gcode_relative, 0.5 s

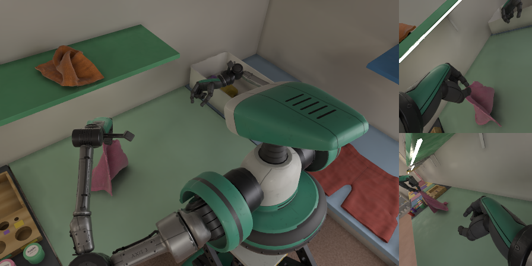R 529 -164 189, -39 78 -49, 89 45 0, 16, tips 15 25 124, 15 68 125, 6 44 75, -10 40 66, -22 39 60. L 500 256 249, 16 -13 -98, -80 57 -20, 0, tips 17 -40 123, 17 -57 124, 6 -45 63, -10 -43 56, -22 -42 51. Base. Camera -160 515 1015, 48 -50 -72, -65 -76 9

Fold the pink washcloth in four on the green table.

T1 G91 G1 X0.0 Y0.0 Z0.0 A0.0 B0.0 C0.0 S15.5
T2 G91 G1 X-17.3 Y-61.5 Z40.9 A-0.5 B-1.4 C-5.2 S0.0
